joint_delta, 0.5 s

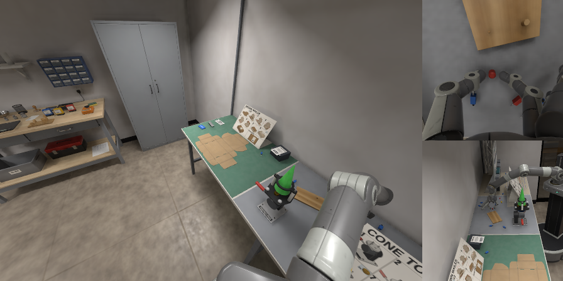R joints 24 71 -31 63 22 62 -42, 602 -459 25, 4 -2 -100, 82 -57 4, 26, tips 0 -26 176, 30 125 157, 0 23 178, -30 125 157. Torso joints 841. Base. Camera 23 181 903, 75 22 -62, 28 -96 0

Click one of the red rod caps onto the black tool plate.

R496506491499513500495491t500505500i500500500m500495500 B500500500
